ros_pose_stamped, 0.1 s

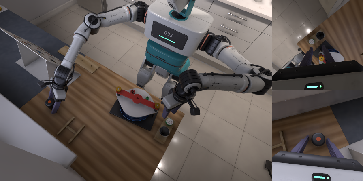R 733 -366 827, 44 -24 -86, -48 -88 0, 78. L 480 210 998, 0 0 -100, 88 -48 0, 42. Base. Camera 841 196 1647, -49 -23 -84, -54 83 8
right_pose: {position: {x: 0.7329, y: -0.3659, z: 0.8272}, orientation: {x: 0.936, y: -0.237, z: 0.252, w: 0.064}}
right_gripper: {position: 0.0781}
left_pose: {position: {x: 0.4799, y: 0.2100, z: 0.9975}, orientation: {x: 0.861, y: 0.509, z: 0.000, w: 0.001}}
left_gripper: {position: 0.0421}
base: {forward: 0.0000, left: 0.0000, turn_left: 0.000}

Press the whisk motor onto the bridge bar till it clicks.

right_gripper: {position: 0.0381}
base: {forward: 0.0000, left: 0.0001, turn_left: 0.000}
